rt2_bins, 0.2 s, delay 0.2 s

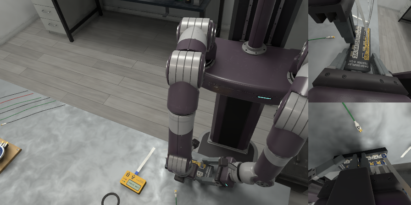R 410 -127 837, -26 0 -96, -2 -100 0, 14. L 374 -67 828, -2 -83 -56, -100 2 0, 70. Base. Camera 757 -14 1685, -56 -32 -76, -39 92 -10

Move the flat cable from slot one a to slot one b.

0 128 128 129 128 128 128 255 128 128 128 128 128 128 95 128 128 128
